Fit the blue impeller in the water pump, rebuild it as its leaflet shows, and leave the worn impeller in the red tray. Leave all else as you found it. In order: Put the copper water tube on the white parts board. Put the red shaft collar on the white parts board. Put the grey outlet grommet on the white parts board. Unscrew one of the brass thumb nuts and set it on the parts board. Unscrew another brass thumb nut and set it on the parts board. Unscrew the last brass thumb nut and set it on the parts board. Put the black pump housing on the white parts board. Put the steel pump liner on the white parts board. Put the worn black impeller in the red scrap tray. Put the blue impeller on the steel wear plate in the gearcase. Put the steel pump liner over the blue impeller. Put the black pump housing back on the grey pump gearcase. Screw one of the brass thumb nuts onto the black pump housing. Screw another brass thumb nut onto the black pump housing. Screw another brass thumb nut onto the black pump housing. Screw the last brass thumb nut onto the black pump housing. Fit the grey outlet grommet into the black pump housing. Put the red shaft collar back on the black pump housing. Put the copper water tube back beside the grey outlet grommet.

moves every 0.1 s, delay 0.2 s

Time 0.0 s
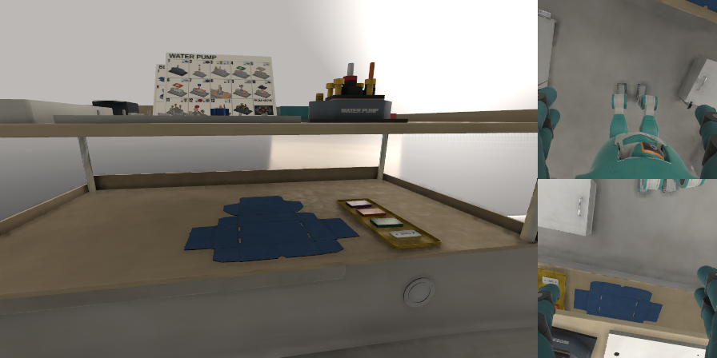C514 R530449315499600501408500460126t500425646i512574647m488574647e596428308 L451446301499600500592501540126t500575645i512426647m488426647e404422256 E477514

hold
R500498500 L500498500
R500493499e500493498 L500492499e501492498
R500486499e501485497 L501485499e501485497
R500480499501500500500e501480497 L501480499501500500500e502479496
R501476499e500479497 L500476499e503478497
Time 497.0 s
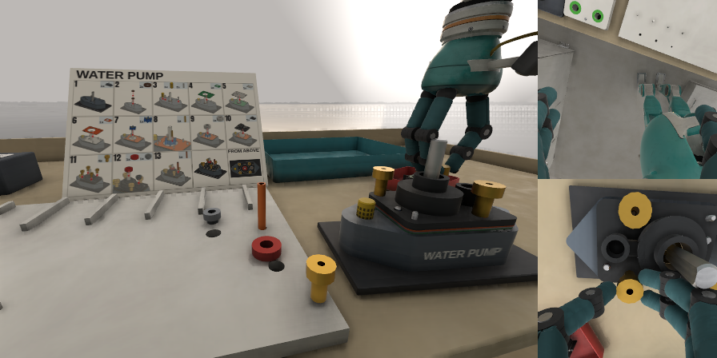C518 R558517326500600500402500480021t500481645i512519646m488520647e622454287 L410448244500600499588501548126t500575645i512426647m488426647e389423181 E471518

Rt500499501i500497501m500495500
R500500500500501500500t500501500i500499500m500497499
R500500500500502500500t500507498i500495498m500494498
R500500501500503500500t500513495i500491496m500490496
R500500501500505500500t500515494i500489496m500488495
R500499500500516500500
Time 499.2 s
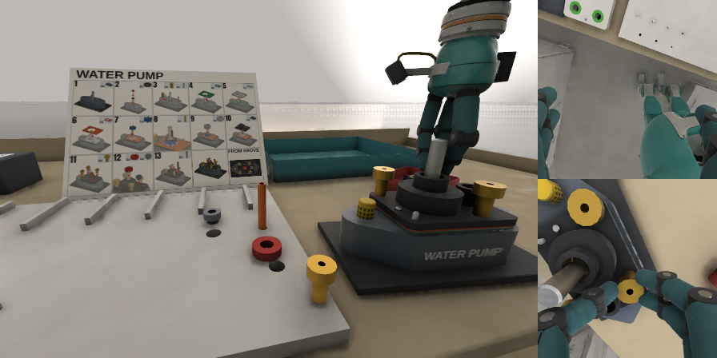C518 R557518325499600500530500595016t500483644i512515646m488517646e622454287 L410448244500600499588501548126t500575645i512426647m488426647e389423181 E471518

hold
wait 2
R501500499500498500500t500512495i500492497m500488496
R502499498500495500500t500505498i500497499m500495498
R502499498499483500500t500499500i500501500m500501500
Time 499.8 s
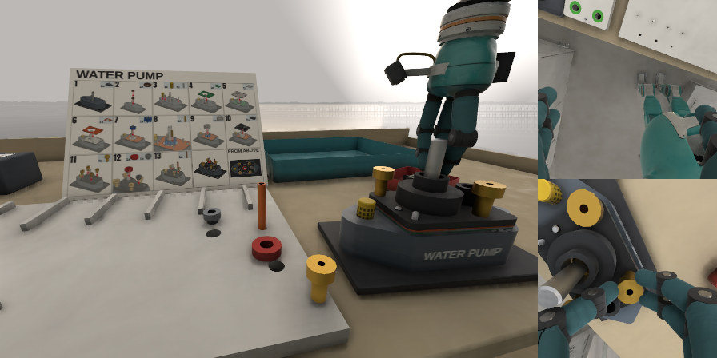C518 R557518325499600500529500596016t500483644i512515646m488517646e622454287 L410448244500600499588501548126t500575645i512426647m488426647e389423181 E471518

R502500499499469500500t500498500i500501500m500502500
R502500499500460500500t500498500i500501500
R501500500500456500500
R501500500500454500500i500499499
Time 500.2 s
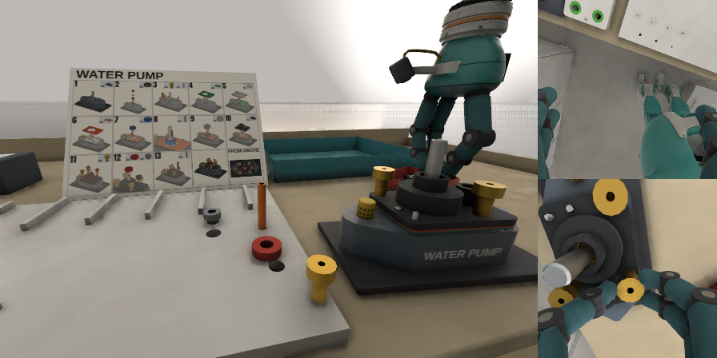C518 R558518325499600500497500600020t500482645i512519646m488519647e622454287 L410448244500600499588501548126t500575645i512426647m488426647e389423181 E471518

R501500500500453500500
R500500500500453500500
R500500500499453500500
R501500501499454501500
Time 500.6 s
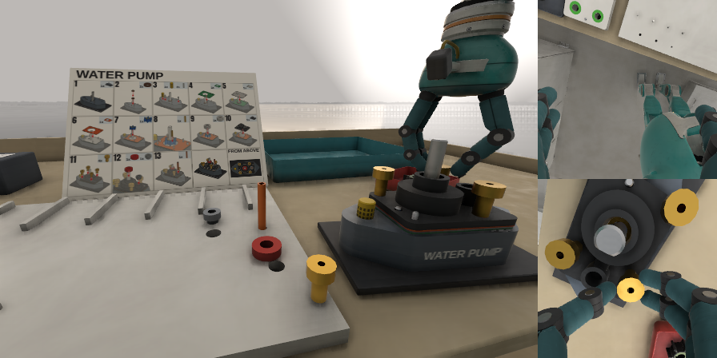C518 R558518325500600500433500574022t500481645i512519646m488520647e622454287 L410448244500600499588501548126t500575645i512426647m488426647e389423181 E471518

R500500501499453501500
R500500501500454500500
R500500501500457500500
R500500500500473500500
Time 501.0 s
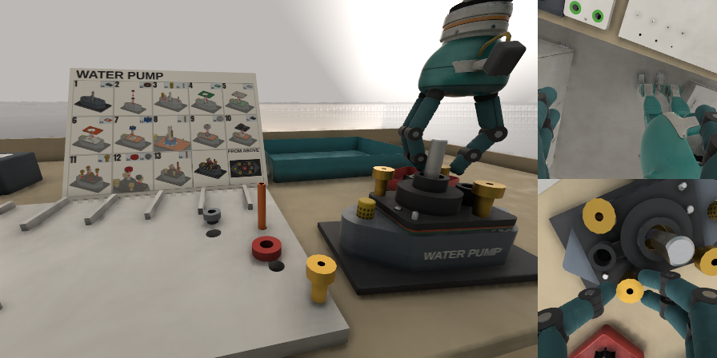C518 R558518326500600500400500504021t500481645i512518645m488520647e622455287 L410448244500600499588501548126t500575645i512426647m488426647e389423181 E471518

R500500500500491500500i500501500
Rt500499501i500502501
R500500500500500500500
Rt500503501i500498501m500496500
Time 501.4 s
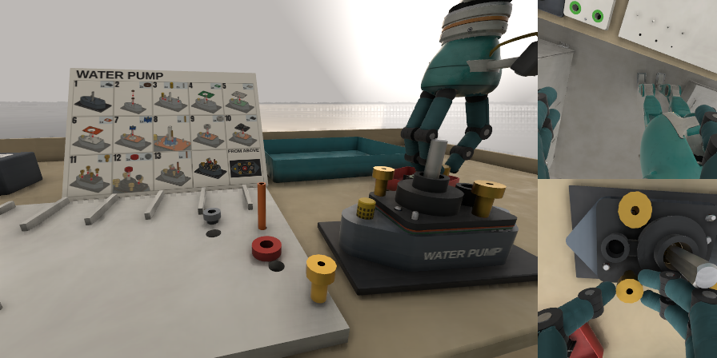C518 R558518326500600500402500480023t500480645i512519646m488520647e622455287 L410448244500600499588501548126t500575645i512426647m488426647e389423181 E471518

R500500500500501500500t500504500i500496500m500495500
R500500500500502500500t500501500i500499500m500499500
R500500500500503500500t500504498i500498499m500497498
R500500500500505500500t500508496i500496498m500494497
R500500499500516500500t500509496i500495498m500493497
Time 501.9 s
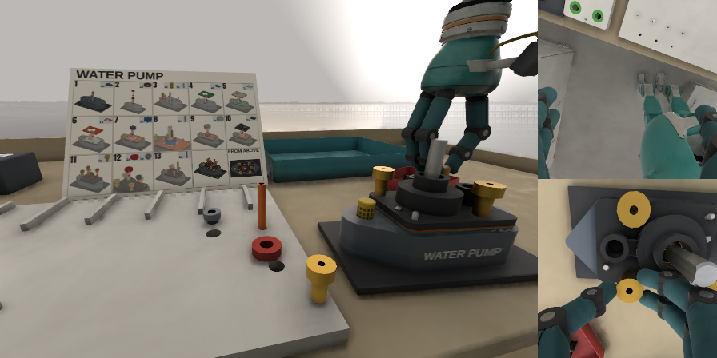C518 R558518326500600500402500482019t500482646i512517646m488518647e622455287 L410448244500600499588501548126t500575645i512426647m488426647e389423181 E471518

R500499499500528500500t500507498i500496499m500495499
R500499499500537500500t500508497i500495498m500494498
R500499499501544500500t500509497i500494498m500492498
R499499499501546499500
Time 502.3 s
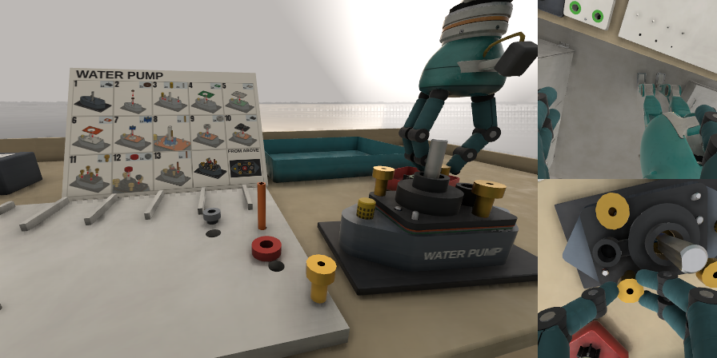C518 R558518325500600499401500512016t500484645i512516646m488518646e622455287 L410448244500600499588501548126t500575645i512426647m488426647e389423181 E471518

R499499499500547499500t500510496i500493498m500491497
R500499499500547500500
R500499499500547500500m500491497
R500499499500547500500
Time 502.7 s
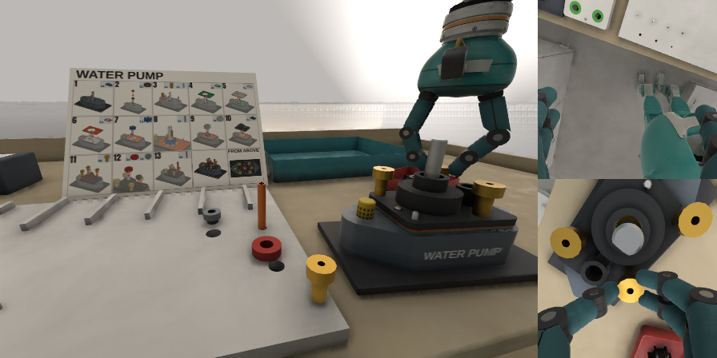C518 R558518325500600500439500579015t500484645i512516646m488517646e622454287 L410448244500600499588501548126t500575645i512426647m488426647e389423181 E471518

R499499500500547500500t500511496i500491497m500489497
R500499500500546499500t500513494i500489496m500488496
R500499500500543499500t500511496i500491497m500490497
R500500499500527500500i500492497m500491497
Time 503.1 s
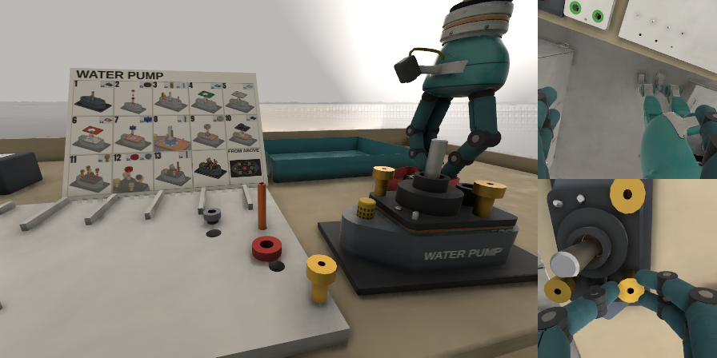C518 R558518325500600500506500600015t500484645i512516646m488517646e622455287 L410448244500600499588501548126t500575645i512426647m488426647e389423181 E471518

R501500499500509500500t500512495i500491497m500490497
Rt500514494i500489496m500488496
Rt500515494
R500500500500500500500
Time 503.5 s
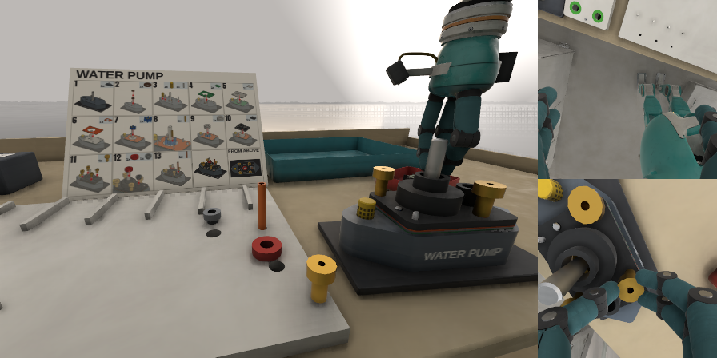C518 R557518325499600500530500595014t500484645i512516646m488516646e622455287 L410448244500600499588501548126t500575645i512426647m488426647e389423181 E471518

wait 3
R501500499500499500500t500513494i500490496m500490496
R501499499500495500500t500505498i500496499m500496499
R501499499500483500500t500499500i500501500m500501500
R501500499500470500500t500498500i500502500m500502500
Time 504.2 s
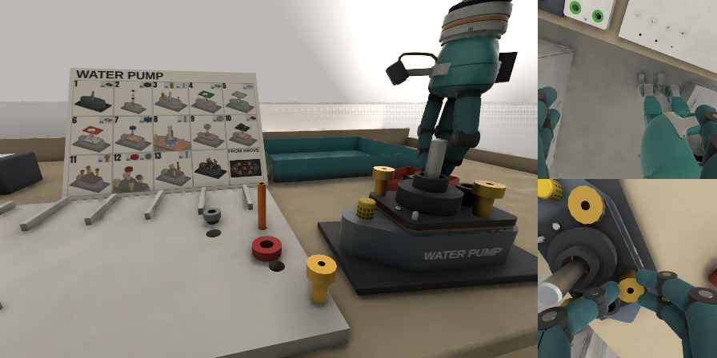C518 R557518325499600500527500596015t500484645i512516646m488517646e622455287 L410448244500600499588501548126t500575645i512426647m488426647e389423181 E471518

R501500500500460500500t500497500i500503500m500503500
R501500500499455500500
R500500500499454500500
R500500500500453501500
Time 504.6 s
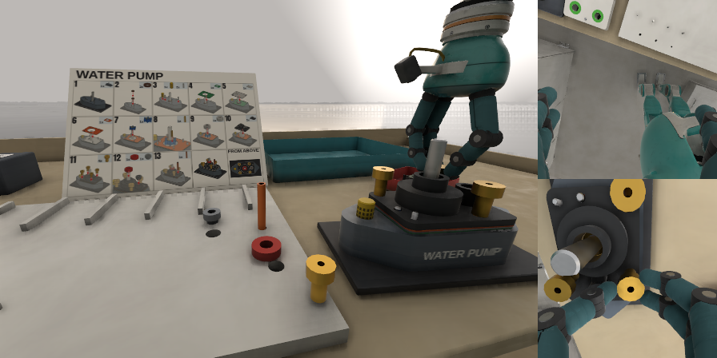C518 R558518325500600500480500598021t500481645i512520646m488520647e622455287 L410448244500600499588501548126t500575645i512426647m488426647e389423181 E471518

R501500500500453501500
R501500500500454500500t500499500i500499500
R500500501500454500500
R500500501500453500500m500499500
